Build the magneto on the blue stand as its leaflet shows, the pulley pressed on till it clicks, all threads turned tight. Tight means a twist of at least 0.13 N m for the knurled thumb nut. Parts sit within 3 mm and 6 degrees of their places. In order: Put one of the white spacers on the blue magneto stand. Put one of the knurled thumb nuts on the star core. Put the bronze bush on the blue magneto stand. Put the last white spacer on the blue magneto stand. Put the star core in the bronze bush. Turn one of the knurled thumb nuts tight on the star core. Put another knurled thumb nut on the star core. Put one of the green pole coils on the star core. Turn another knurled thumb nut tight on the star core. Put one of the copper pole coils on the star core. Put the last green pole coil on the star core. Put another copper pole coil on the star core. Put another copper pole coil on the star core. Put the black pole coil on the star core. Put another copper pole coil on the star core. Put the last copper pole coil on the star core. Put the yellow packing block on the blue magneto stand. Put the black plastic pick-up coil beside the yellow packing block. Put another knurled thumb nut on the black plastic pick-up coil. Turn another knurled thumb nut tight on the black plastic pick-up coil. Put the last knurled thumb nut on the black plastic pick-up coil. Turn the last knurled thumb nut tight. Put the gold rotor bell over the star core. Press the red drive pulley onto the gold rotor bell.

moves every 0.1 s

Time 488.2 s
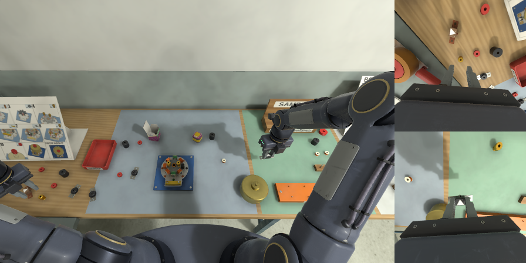C552 R571675352500600501599500514023e578554305 L341677315500600500565500576030e381566273 E500552

R473498487500513500500
R485499492500508500500
R491500495500504501500
R496500497500502501500
hold
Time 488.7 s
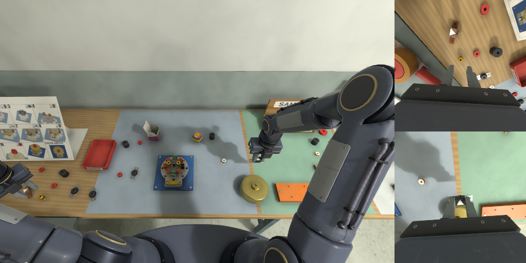C552 R562675348500600501600500501023e572551305 L341677315500600500565500576030e381566273 E500552

R500499499500501500500
hold
hold
hold
L500513500
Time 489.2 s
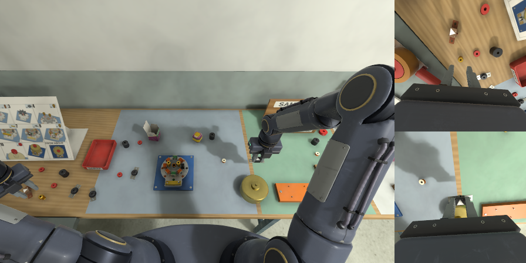C552 R562674348500600500600500499023e572551305 L341677315500600500565500576030e381566273 E500552

L500526501
L500530501
L500524501
L501520500
L501515499
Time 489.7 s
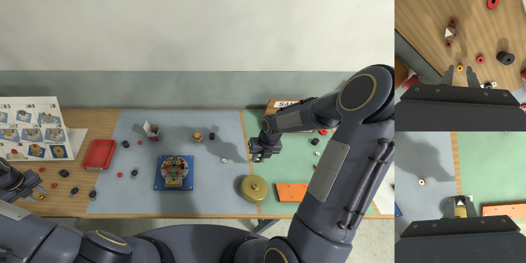C552 R562674348500600500600500499023e572551305 L340691316500600500565500576030e377574276 E500552

L501509499500499500500
hold
hold
L500498499500500500478
hold
hold
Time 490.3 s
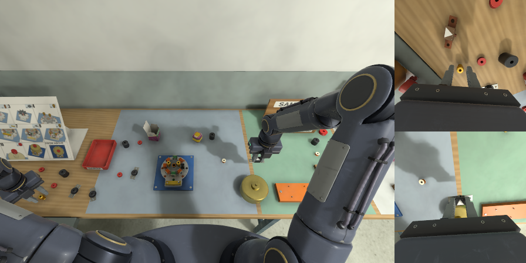C552 R562674348500600500600500499023e572551305 L340693316500600500564500577030e377576277 E500552

hold
hold
hold
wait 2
R486500496 L501484499
R469500492 L502468499
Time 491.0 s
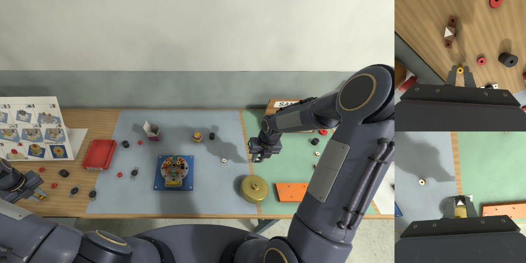C552 R560674348500600500600500499023e571551305 L340691316500600500564500577017e377575276 E500552

R454500489 L506454500500499500500e514471489
R447500488 L515454503500496500500e518469490
R442501486 L535467508500489500500
R442501486 L555486513500482500500
R441501487 L564496515500479500500
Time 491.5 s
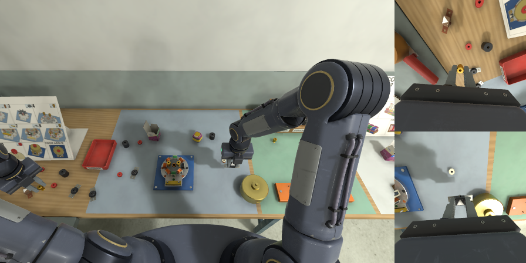C552 R532675342500600501600500499023e553549307 L354674319500600500552500586017e388559275 E500552

R442500487 L565498516500479500500
R441500486 L566499516500479499500
R441500486 L566499515500479499500
R440501486 L567498515501478500500
R440501487 L567498516501478500500e523491519
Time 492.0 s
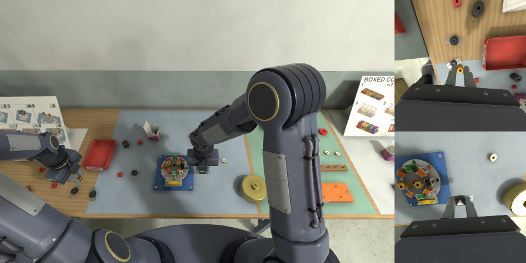C552 R501676335500600500600500499023e531550306 L388673328500600500516500599017e401551284 E500552

R443500487 L563499515500479500500e522494519
R443501487500499500500 L562499515500480499500
R453505488 L552499512500483499500
R467508492 L538499508500487500500
R483506495500500501500 L521499503500493500500
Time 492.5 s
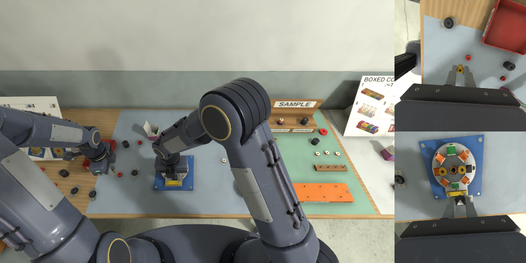C552 R475678330501600500600499500023e513556303 L416673334500600500484500599017e413548293 E500552

R495502498
R500499499500500501500
hold
L501499500
hold
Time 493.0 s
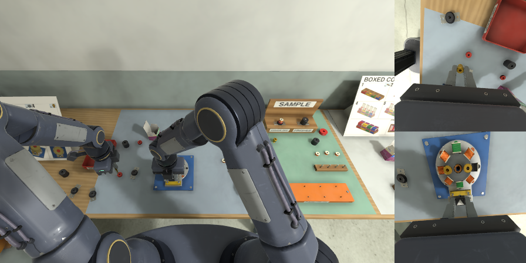C552 R473679329500600500600500500023e512557303 L417673335500600500483500598017e413548293 E500552

hold
hold
hold
R501505500
R502511500
R502513500
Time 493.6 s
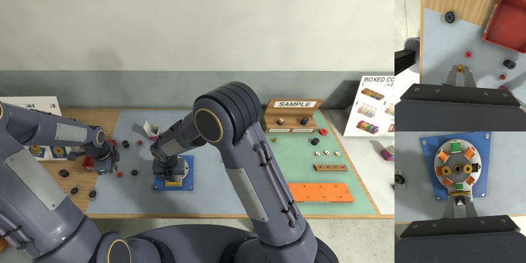C552 R473681330500600500600500500023e511558304 L417673335500600500483500598017e413548293 E500552

R501510499
R500508499
R501506499
R501503500
hold
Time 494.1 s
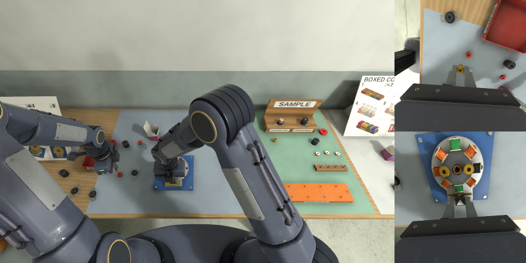C552 R474685330500600500600500500023e510561306 L417673335500600500483500598017e413548293 E500552

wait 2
R501501499
R501503499
R501504499
R501503499
hold
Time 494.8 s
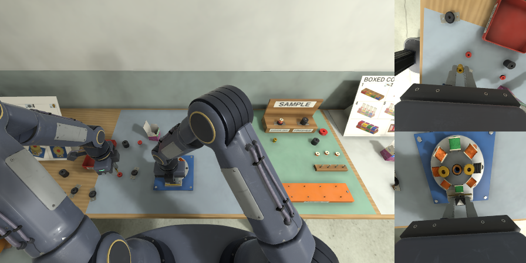C552 R473686330500600500600500500023e509562306 L417673335500600500483500598017e413548293 E500552

hold
R501501499
R501500499500500499510
R501500499500500499506
hold
hold
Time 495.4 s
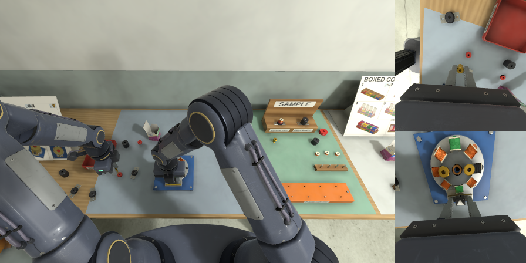C552 R474686330500600500600500500033e509562306 L417673335500600500483500598017e413548293 E500552

R501499499
hold
R501497499
R501486499
R502473500
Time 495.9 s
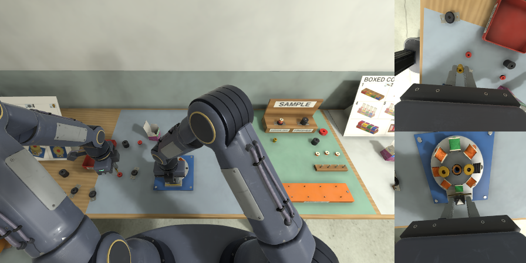C552 R474685330501600500600499500029e510561305 L417673335500600500483500598017e413548293 E500552

R505460501
R511456504 L503499499
R529469512 L517500498500502500500
R547488521 L533501496500504500500
R559498526 L548502495500506500500
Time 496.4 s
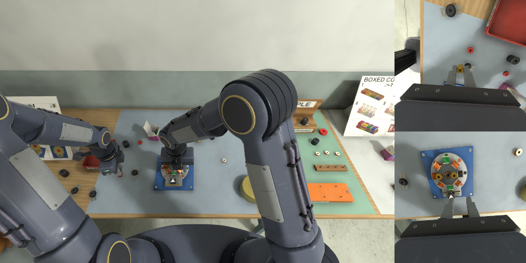C552 R482669334500600500600500500029e524550303 L422673335500600500484500599017e417547295 E500552

R558500526e541498514 L555502494500506500500
R559500526e542499513 L559503493500507500500
R557499525e538501510 L559503493500507500500
R558499525e536502508 L559503493500508500500
R559500526 L557503493500507499500
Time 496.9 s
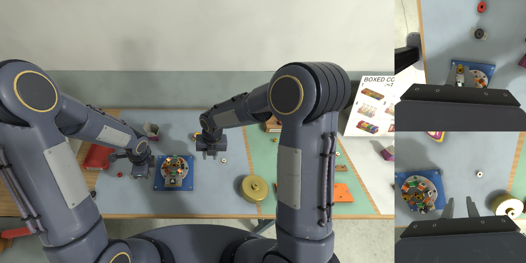C552 R514669349500600500600500500029e544550308 L453675331499600500498500600017e433547302 E500552

R558500526 L546507494500505499500
R556499526 L531510496501504500500e523507513
R556499526 L516507498e512506509
R556499526 Le503503504
R556499525 L500499499500500499500
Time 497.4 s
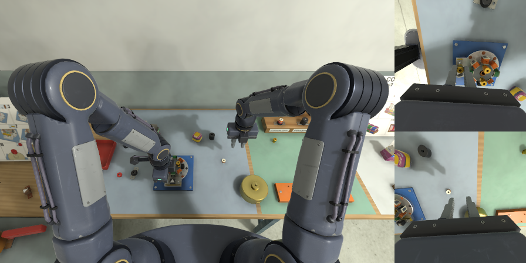C552 R541669362500600500600500500029e561554311 L467679330499600500504500600017e443549307 E500552

R556500525
R556500525
R557499526
R558499526
R557500526
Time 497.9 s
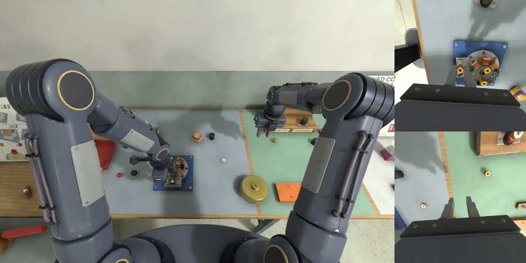C552 R571669375500600499600500500029e575562315 L467679330500600500504500600017e443549307 E500552

R556501526
R552504524
R535516515
R516526506
R503520501
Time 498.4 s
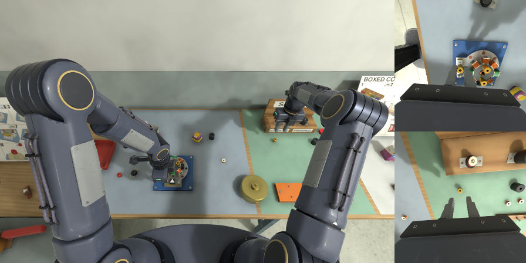C552 R596676387500600499600500500029e583577320 L467679329500600500504500600017e442549307 E500552

hold
hold
hold
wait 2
L499500499
R498498499 L498500499
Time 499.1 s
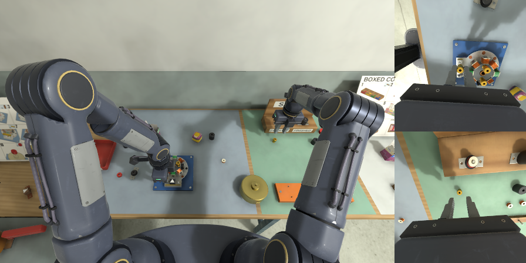C552 R596678387500600500600500500029e583578321 L467679329500600500504500600017e442549307 E500552

hold
hold
hold
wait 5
L500505499
L500510499
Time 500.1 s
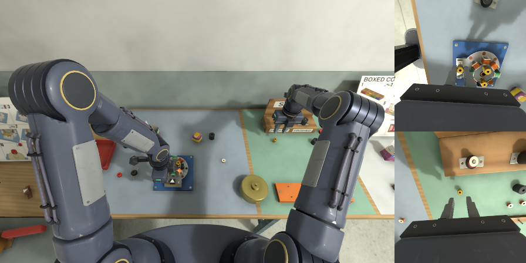C552 R596677387500600500600500500029e583577321 L467680329500600500504500600017e443549308 E500552

L500511499
L500508499500500500500
L500506499
L500505499
hold
